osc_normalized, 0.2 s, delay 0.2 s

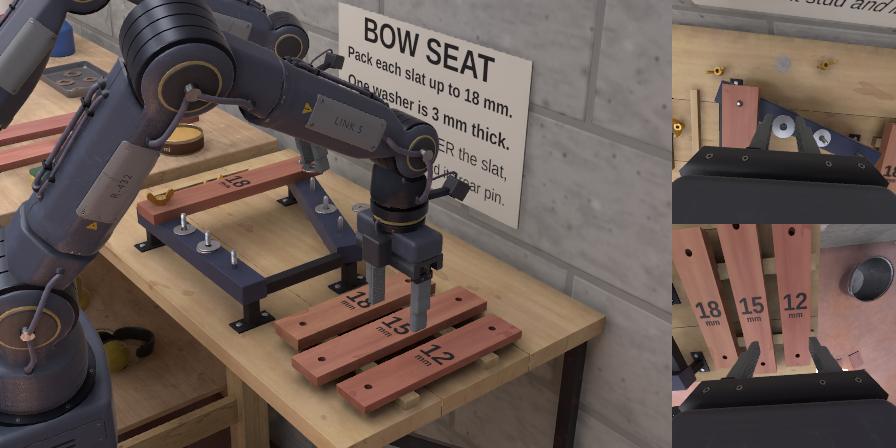R 478 -337 107, 1 1 -100, 5 -100 -1, 70. L 629 84 125, 24 2 -97, 6 -100 0, 32. Base. Camera -152 -1135 735, 50 74 -45, 83 -56 -1

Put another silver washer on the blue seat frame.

[0.004, -0.023, -0.087, -0.004, 0.005, 0.005, -0.28, 0.000, 0.000, 0.000, 0.000, 0.000, 0.000, 0.47, 0.000, 0.000, 0.000]
